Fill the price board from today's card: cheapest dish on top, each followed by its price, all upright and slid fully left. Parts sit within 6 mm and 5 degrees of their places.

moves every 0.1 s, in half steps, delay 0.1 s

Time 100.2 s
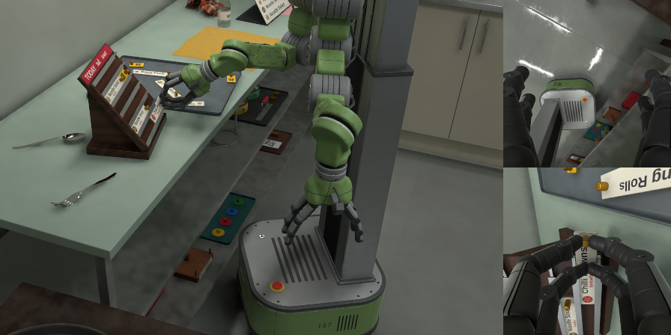C533 R447713657422562508561579494003t519489646i518509646m482506646r482496646e544691710 L548706505500600500401500489126t518574647i518426647m482426647r482574647e554664579

R493498403
R494498422
R496498442
R498498466
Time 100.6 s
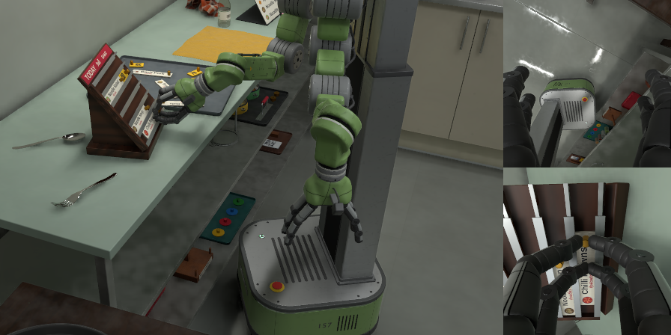C533 R445713637422562508561579494003t519489646i518509646m482506646r482496646e534691696 L548706505500600500401500489126t518574647i518426647m482426647r482574647e554664579

R500498485
R501498496
hold
hold
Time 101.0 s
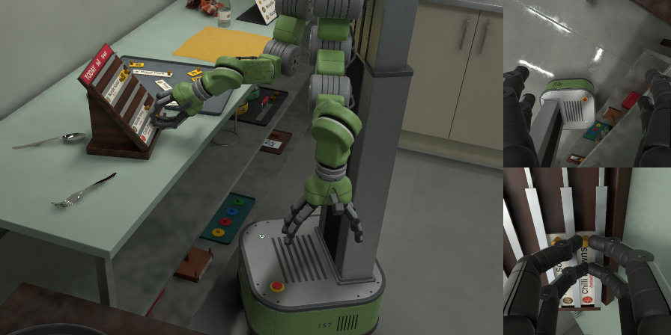C533 R445713631422562507562579494003t519489646i518509646m482506646r482496646e531691692 L548706505500600500401500489126t518574647i518426647m482426647r482574647e554664579

hold
hold
R503498503
hold
hold
